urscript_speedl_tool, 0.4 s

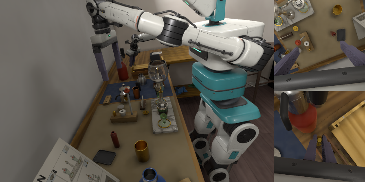R -127 474 1411, -29 91 31, 73 0 68, 15. L -148 241 665, 0 100 -1, -32 -1 -95, 128. Base. Camera 1430, -8 47 88, 99 16 0

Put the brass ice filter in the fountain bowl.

speedl(in_tool([-0.037, -0.093, -0.204, 0.19, 0.00, -0.39]), a=5) # right
rq_move(233) # right
speedl(in_tool([0.000, 0.000, 0.000, 0.00, 0.00, 0.00]), a=5) # left
rq_move(0) # left
set_base([0.000, 0.000, 0.000])
